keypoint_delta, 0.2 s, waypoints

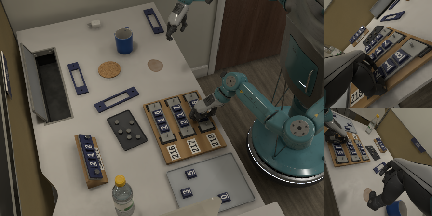R 61 1035 1180, 0 100 0, -65 0 -76, 35, tips 15 12 111, 15 82 112, 6 44 74. L 160 1208 892, 0 100 0, 94 0 34, 15, tips 17 -26 107, 17 -67 108, 7 -44 63. Base. Camera 1228, 0 79 62, 100 0 0

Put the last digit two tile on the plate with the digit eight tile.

R500500500t500500500i500500500m500500500 L500499500504501501496501498t500503500i500497500m500500500 B500500500
